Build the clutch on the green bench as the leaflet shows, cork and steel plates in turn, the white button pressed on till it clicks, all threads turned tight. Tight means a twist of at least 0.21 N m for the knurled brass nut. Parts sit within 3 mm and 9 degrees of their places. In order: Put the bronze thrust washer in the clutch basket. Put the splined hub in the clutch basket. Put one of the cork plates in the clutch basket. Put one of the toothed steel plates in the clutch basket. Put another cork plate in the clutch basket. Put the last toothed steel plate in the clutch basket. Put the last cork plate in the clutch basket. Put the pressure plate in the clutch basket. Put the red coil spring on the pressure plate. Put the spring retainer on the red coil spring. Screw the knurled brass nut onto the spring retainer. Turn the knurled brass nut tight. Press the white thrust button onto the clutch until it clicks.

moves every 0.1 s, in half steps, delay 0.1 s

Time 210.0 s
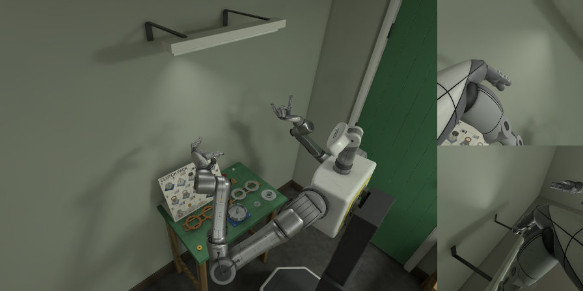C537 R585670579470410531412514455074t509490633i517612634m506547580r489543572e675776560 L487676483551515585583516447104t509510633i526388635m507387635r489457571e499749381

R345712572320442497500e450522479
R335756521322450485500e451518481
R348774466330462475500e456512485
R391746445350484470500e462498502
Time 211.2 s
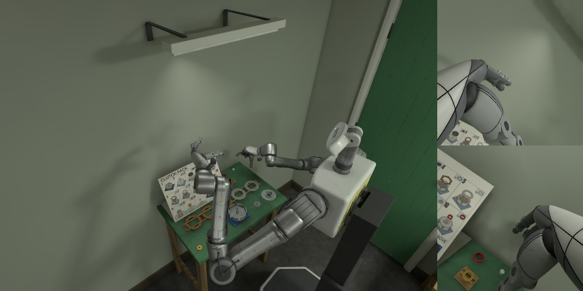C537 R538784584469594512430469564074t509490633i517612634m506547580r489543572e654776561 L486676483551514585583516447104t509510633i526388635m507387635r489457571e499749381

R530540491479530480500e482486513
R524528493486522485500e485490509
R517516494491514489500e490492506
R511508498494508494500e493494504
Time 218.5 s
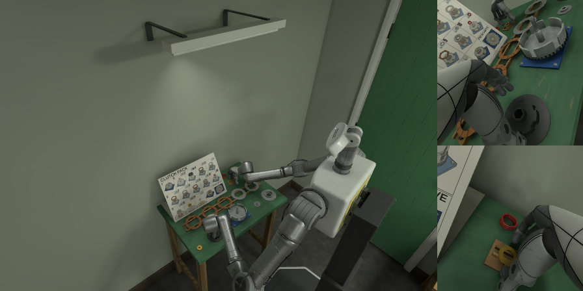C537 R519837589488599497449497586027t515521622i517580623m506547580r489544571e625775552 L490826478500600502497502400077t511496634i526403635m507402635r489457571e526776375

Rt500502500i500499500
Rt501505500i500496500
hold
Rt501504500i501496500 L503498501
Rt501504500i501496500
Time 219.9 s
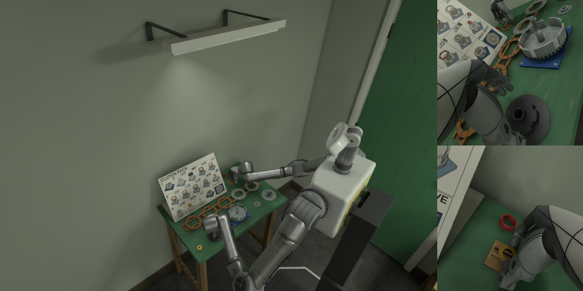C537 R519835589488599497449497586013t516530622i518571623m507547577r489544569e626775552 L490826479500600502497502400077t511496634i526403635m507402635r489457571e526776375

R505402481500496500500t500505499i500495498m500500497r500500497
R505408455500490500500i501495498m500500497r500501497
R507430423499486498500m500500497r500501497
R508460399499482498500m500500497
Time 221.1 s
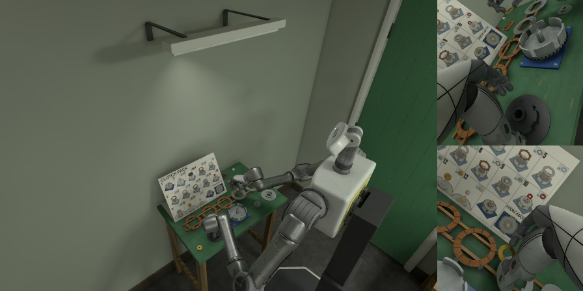C537 R522813539489599494425496566014t516530622i518571624m507548570r489545562e632781548 L490826479500600502496502400077t511496634i526403635m507402635r489457571e526776375

R510500393499480498500
R508500413500482500500t500504499i500496499
R506500438500488500500t500503499i500497499m500500501r500500502
R506500468497494499500m500500502e492498495
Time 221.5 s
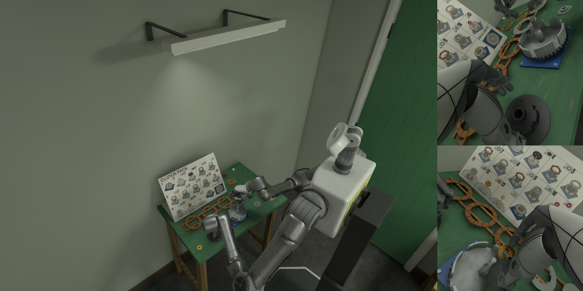C537 R524813517491599493417496555014t516530622i518571624m507548570r489545562e630784540 L490826478500600502496502400077t511496634i526403635m507402635r489457571e526776375

Rm500500503r500499502
R503498501
hold
R503500501
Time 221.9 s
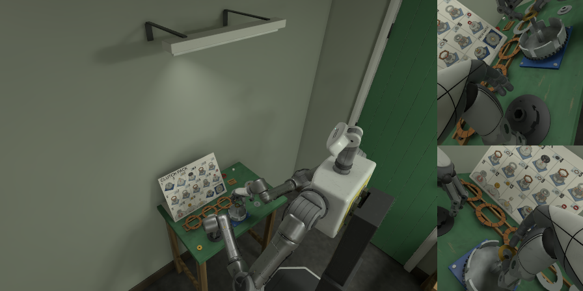C537 R524813513491599492415497553014t516530622i518571624m507548573r489545564e629784540 L490826479500600502496502400077t511496634i526403635m507402635r489457571e526776375

R504514500504500500500
R507532500506500499500
R505544501
R504544502502500499500
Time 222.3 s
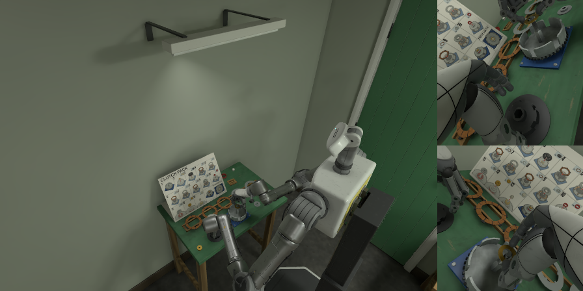C537 R524816513492599493415496553014t516530622i518571624m507548573r489545564e630785539 L490826478500600502497502400077t511496634i526403635m507402635r489457571e526776375

R503530501
hold
hold
hold
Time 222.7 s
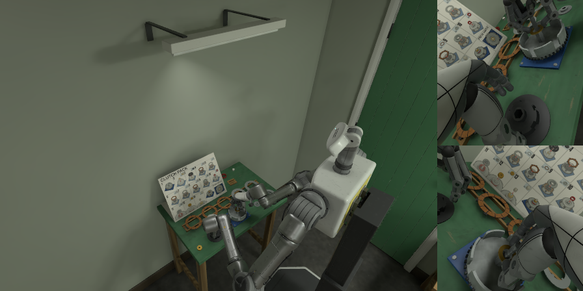C537 R524823513493600494415497553014t516530622i518571624m507548573r489545564e631786538 L490826479500600502497502400077t511496634i526403635m507402635r489457571e526776375

R504510500
R505522497
R505528497
R504526500i500498499r500500501
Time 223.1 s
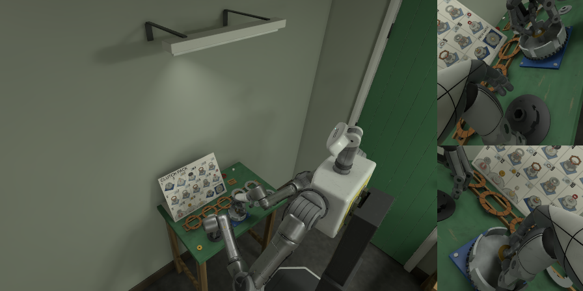C537 R525826513493600495415497553014t516530622i518572624m507548573r489545564e632787537 L490826479500600502497502400077t511496634i526403635m507402635r489457571e526776375

R503516501498500501500t500501500i500499500e499500503
Rt500499500i500501500r500500499
Rr500500499
Rt500498500i500501500
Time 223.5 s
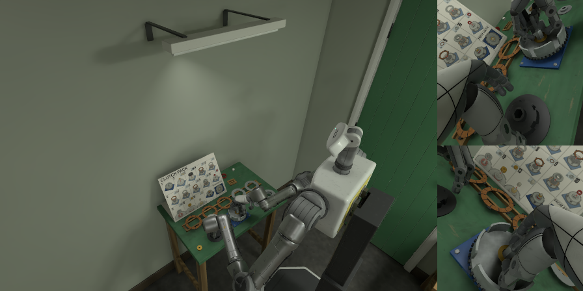C537 R525829513492600494415497553014t516530622i518572624m507548573r489545564e632787537 L490826479500600502497502400077t511496634i526403635m507402635r489457571e526776375

Rt499495500i499504500m500499503r500499503
Rm500499505r500499505
Rr500499505
Rt500497500i500501500r500500503
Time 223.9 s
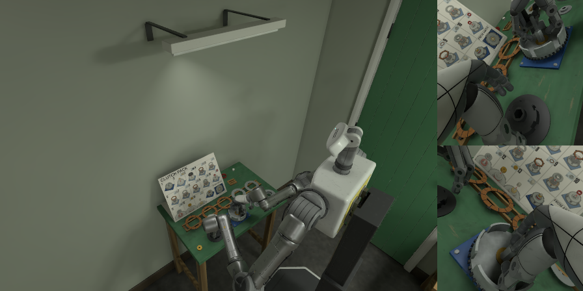C537 R525829513492600494415497553018t516527622i517576624m507547576r489544567e632787537 L490826479500600502497502400077t511496634i526403635m507402635r489457571e526776375

Rt499497500m500500501
hold
Rt499496501
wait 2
R503476498t500497500 L502516499
R503448498 L500534500501502502500
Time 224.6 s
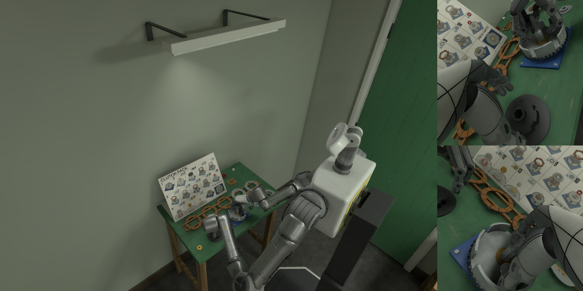C537 R525829513493600494415497553021t515524623i517576624m507547579r489543570e632787537 L490826479500600502496502400077t511496634i526403635m507402635r489457571e526776375

R503418501t500500499 L503542501
R505404504t500502500m500500501r500500501e476478522 L501536502t500499500i500502500m500502500
R515414528502498499500 L503522501t501496500i500506500m500505500
R528438558503498498500m500500501r500500501 Lt501493500i500509500m500508500
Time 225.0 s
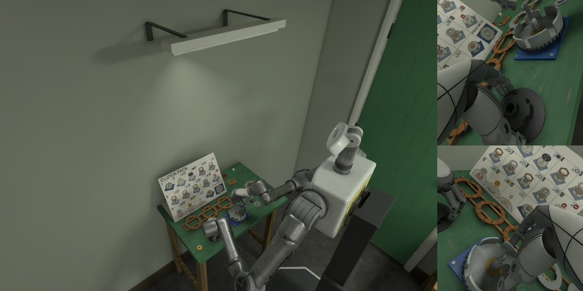C537 R525813513492599494415496553022t515523622i517576624m507547579r489543570e630785539 L489835479500600502496502400076t511495634i526404635m507403635r489457571e528778376

R541468583504498495500t500501500 L504498500498500501500t502490500i500510500m500510500
R548494595504498495500m500500501 Lt502490500i500510500m500511500
R549512599505496497500e564480559 L503498501t502490500i500499500m500503500
R548522597503496498500e567478555 Lt500494500i499502500m500502499
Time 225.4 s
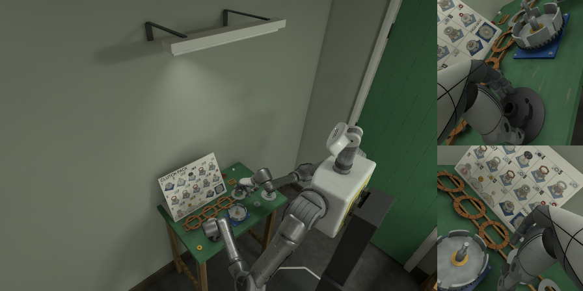C537 R533808531495600496414497551021t515525623i517576624m507547580r489543571e637781550 L489835479500600502496502400059t512488634i526413636m507413636r489457571e528778377

R547532596503498498500e566480546 Lt501482498i499508499m500507498r500499497
R546542594503498498500e563482539 Lt502471495i499516498m500514497r501500497
R545546592505498497500 Lt502469494i499516498m499515497r500500497
R545548590505496497500 Lt502468493i498518497m499517496r500500497
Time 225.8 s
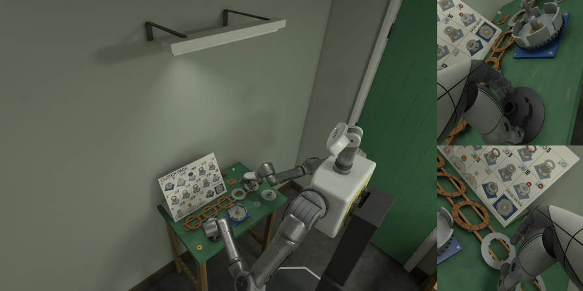C537 R543815551496600499413497549021t515525623i517576624m507547580r489543571e651777560 L489835479500600502496502400057t513486634i526413635m507413635r489457568e528778377

R544548588 Lt502467493r500500497
R542548584503498498500 Lt502467493r500500497
R534538568 Lt502467493r500499497
R525526548503498501500 Lt502467493r500499497
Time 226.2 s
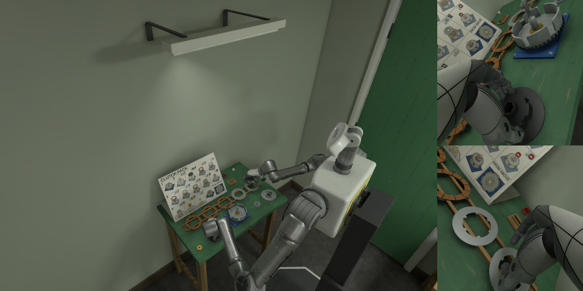C537 R551825569499600502412498547021t515525623i517576624m507547580r489543571e662774564 L489835479500600502496502400056t513486634i526414635m506413635r489457565e528778377

R516512526 Lt502467493r500499497
Lt502467493r500499498
Lt502467493
Lt502467493r500498499
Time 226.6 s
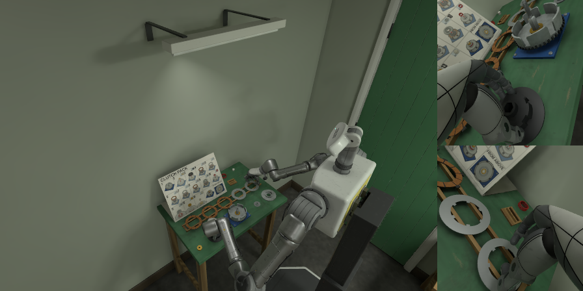C537 R553828574498600502412497547021t515525623i517576624m507547580r489543571e665773566 L489835479500600502496502400056t513486634i526414635m506413635r489455561e528778377

Lt502467493
L503494501t502467492m500516496
L503474501t502467492
L502448499t502467493
L503418501t502467493
L507398503500498500500t502467493e478480495
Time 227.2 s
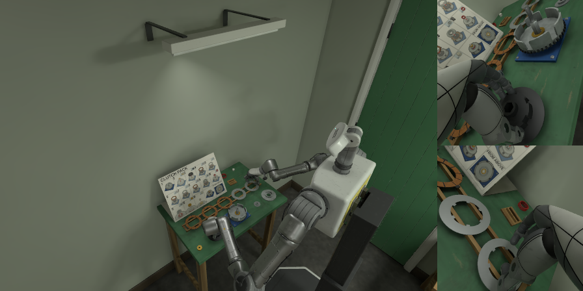C537 R553828574498600502412498547021t515525623i517576624m507547580r489543571e665773565 L489831479500600502496502400056t513486634i526414635m506413635r489453560e527777376

L520394518500488500500t502467493
L540408534500480500500t501467493
L557438552500470500500t501467493
L565466561500466500500t501467493
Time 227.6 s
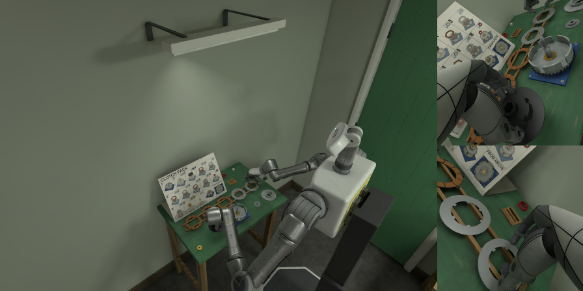C537 R553828573498600502412497547021t515525623i517576624m507547580r489543571e665773565 L492813481499600502501502400056t513486634i526414635m506413635r489453560e525776376

L570486565500462500500t501467493
L570496565500462500500t501467493e566564584
L572498564500462500500t501467493
L571500562500462500500t501467493
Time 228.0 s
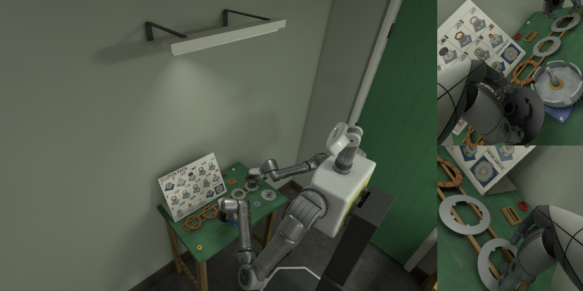C537 R553828574498600502412497547021t515525623i517576624m507547580r489543571e665773565 L505808493499600502526502403056t513486634i526414635m507413635r489453560e535788391

L569500563501462502500t501467493
L565500561501466502500t501467493
L555498548500472500500t501467493
L541498533498480501500t501467493
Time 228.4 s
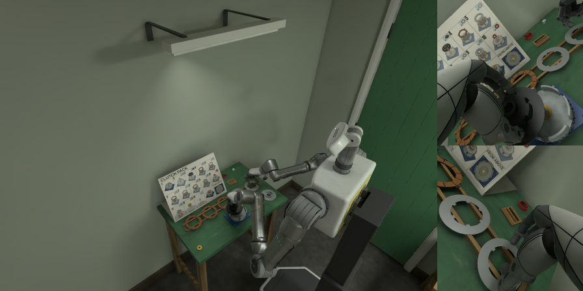C537 R553828574498600502412497547021t515525623i517576624m507547580r489543571e665773565 L520808508499600502554502416056t513486634i526414635m507413635r489453560e550796408

L522498517498490501500t501467493
Lt501467493
Lt501467493
Lt501467493
